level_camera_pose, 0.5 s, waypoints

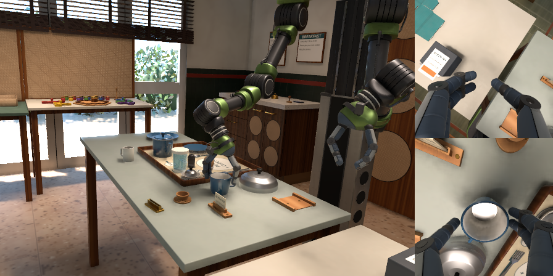R 67 390 1080, 0 100 1, -84 0 54, 86, tips 0 -52 146, 12 51 147, -12 51 147. L 360 217 760, -21 91 -37, -87 0 50, 26, tips 0 22 145, 12 -21 146, -12 -21 147. Base. Camera 448, 1 23 97, 100 -5 0
R517598520500600501416500554086t500500500i500500500m500500500 L590554440479591463413500550026t500500500i500500500m500500500 B500500500

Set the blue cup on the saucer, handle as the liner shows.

R517599520500600500416500554078t500504500i500495500m500496500 L590554440479591464414500550026i500499500m500499500
